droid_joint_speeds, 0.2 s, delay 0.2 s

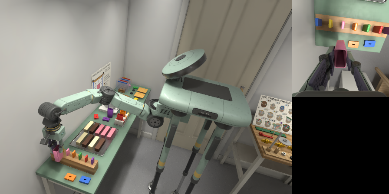R joints -10 110 -86 68 -73 101 -17, 649 432 194, 0 0 -100, -99 -12 0, 25. Torso joints 618. Base. Camera 144 909 947, 16 -83 -53, -95 -27 14

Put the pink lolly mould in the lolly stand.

[0.66, 0.01, 0.31, 0.77, 0.14, 0.06, -0.46, 0.82, 0.000, 0.000, 0.000, 0.00]
